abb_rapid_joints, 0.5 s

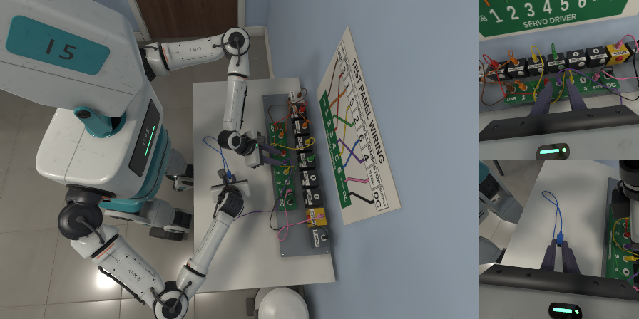R joints 61 34 -77 109 -94 65 -43, 368 18 90, -13 55 -83, 94 33 6, 15. L joints 95 25 -119 114 -142 79 117, 540 124 118, 69 15 -71, 21 -98 1, 36. Torso joints 333. Base. Camera 446 -267 1069, -5 35 -93, 99 16 1
T_ROB_R: MoveAbsJ [61.5,34.5,-77.2,108.7,-93.6,65.1,-43.3], vmax, fine, tool0;
T_ROB_R: g_MoveTo 15.0;
T_ROB_L: MoveAbsJ [95.2,24.8,-118.6,114.0,-141.6,79.5,117.1], vmax, fine, tool0;
T_ROB_L: g_MoveTo 36.0;
Set_torso [332.8];
Set_base [0.0,0.0,0.0];

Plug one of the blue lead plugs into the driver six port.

T_ROB_R: MoveAbsJ [47.7,30.7,-62.5,82.7,-62.9,61.2,-80.5], vmax, fine, tool0;
T_ROB_R: g_MoveTo 0.0;
T_ROB_L: MoveAbsJ [95.9,19.6,-110.9,130.1,-138.4,94.4,131.8], vmax, fine, tool0;
T_ROB_L: g_MoveTo 64.9;
Set_torso [335.0];
